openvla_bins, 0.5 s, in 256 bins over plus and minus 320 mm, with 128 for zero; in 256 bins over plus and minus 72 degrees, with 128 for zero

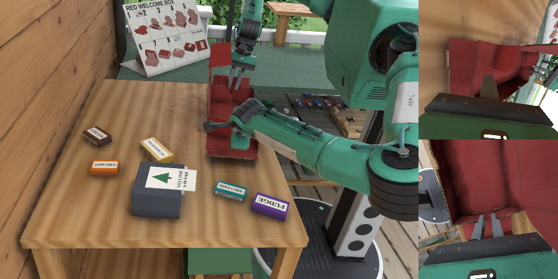R 90 -203 1280, -25 90 35, -97 -23 -10, 16. L 75 -9 1018, -10 21 97, 10 -97 22, 0. Base. Camera 605, 8 -83 -55

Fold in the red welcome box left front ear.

128 128 128 128 128 128 40 166 131 133 129 132 127 0 128 128 128
